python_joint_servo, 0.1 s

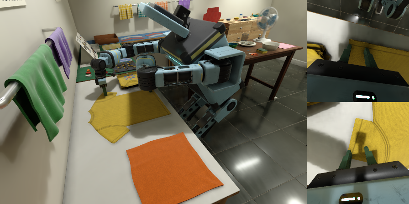R joints 117 33 -85 78 84 -90 45, 614 -211 794, 1 0 -100, 0 100 0, 39. L joints 122 -11 -95 102 88 -86 112, 312 -131 794, -1 1 -100, 0 100 1, 39. Torso joints 305. Base. Camera 586 809 1349, -25 -79 -56, -94 33 -5
right.servo_j([2.034, 0.577, -1.479, 1.367, 1.461, -1.563, 0.787])
right.gripper.move(0.039)
left.servo_j([2.128, -0.183, -1.659, 1.774, 1.535, -1.498, 1.959])
left.gripper.move(0.039)
torso.move(0.305)
base.move(0.000, 0.000, 0.000)

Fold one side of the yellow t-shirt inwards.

right.servo_j([2.031, 0.567, -1.480, 1.353, 1.465, -1.564, 0.783])
right.gripper.move(0.029)
left.servo_j([2.123, -0.171, -1.663, 1.787, 1.525, -1.488, 1.961])
left.gripper.move(0.029)
